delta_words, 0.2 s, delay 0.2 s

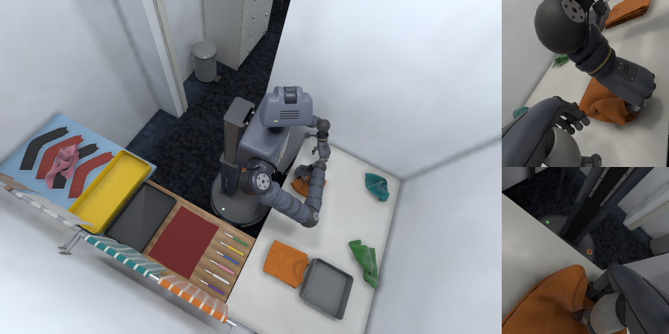R 468 1286 453, 32 94 -16, -83 35 43, 3, tips 14 33 124, 21 52 126, 2 51 126, -13 49 123, -28 49 109. L 542 1191 567, 0 100 0, -35 0 94, 46, tips 15 -16 124, 21 -77 125, 4 -77 125, -13 -77 122, -28 -80 109. Base. Camera 2085, 11 92 38, 99 -12 0

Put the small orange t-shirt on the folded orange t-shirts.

R up 2 near 1 tipaway 0 close 3t508549472i496471484m503483491r501497499l500500500 L right 0t500500500i500500500m500501500r500500500l500500500 B500500500
